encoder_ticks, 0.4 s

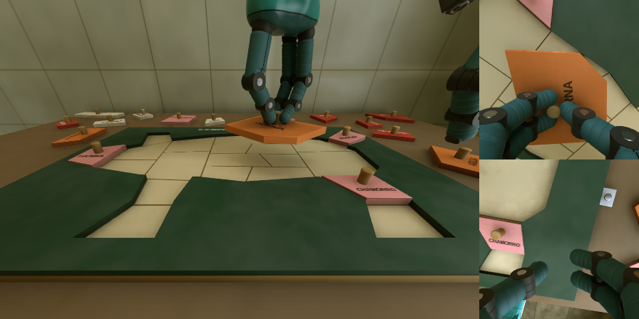R joints 111 90 -81 138 -77 80 -32, 347 -234 88, -1 1 -100, 23 -97 -1, 20, tips 0 -19 145, 12 18 146, -12 18 146. L joints 115 33 -75 99 97 -89 38, 420 -48 86, 0 -1 -100, -61 79 -1, 1, tips 0 9 146, 12 -10 147, -12 -9 147. Torso joints 425. Base. Head 0 28. Camera 193 0 132, 88 0 -47, 0 -100 0
3308,3071,1121,3614,1168,2962,1684,20,0,-19,145,12,18,146,-12,18,146,3356,2426,1194,3175,3151,1039,2485,1,0,9,146,12,-10,147,-12,-9,147,425,0,0,2048,2047,2367

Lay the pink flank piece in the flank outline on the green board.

3233,3299,1125,3579,1181,2957,1389,21,0,-19,145,12,19,146,-12,18,146,3379,2333,1190,3073,3154,1043,2699,0,0,4,144,12,-6,146,-12,-6,146,425,0,0,2048,2047,2367
